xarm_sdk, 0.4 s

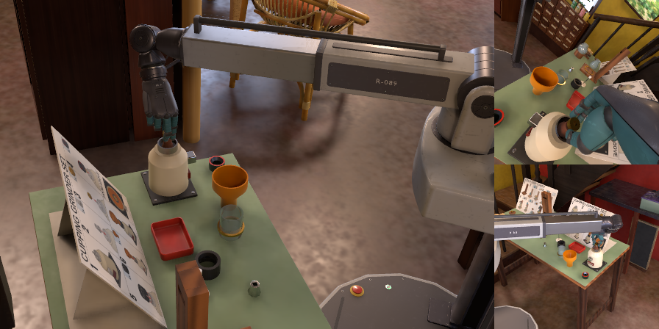R 739 107 177, 0 0 -100, -63 78 0, 20, tips 14 28 122, 23 63 123, 5 63 124, -7 29 65, -17 31 57. Camera 228 1256 1132, 19 -74 -64, -95 -30 6
arm.set_servo_cartesian([739.4, 107.1, 177.1, -179.7, 0.1, -141.2])
arm.set_gripper_position(183)
arm.move_thumb(14.2, 28.5, 122.3)
arm.move_index(23.0, 63.5, 123.0)
arm.move_middle(5.2, 63.5, 123.5)
arm.move_ring(-7.5, 28.8, 65.3)
arm.move_little(-16.9, 30.9, 57.0)

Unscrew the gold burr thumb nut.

arm.set_servo_cartesian([739.8, 108.0, 177.1, -179.8, 0.3, -183.6])
arm.set_gripper_position(301)
arm.move_thumb(15.2, 24.0, 122.2)
arm.move_index(23.1, 71.6, 123.0)
arm.move_middle(6.3, 71.7, 123.4)
arm.move_ring(-8.4, 30.8, 74.5)
arm.move_little(-17.0, 30.9, 64.3)
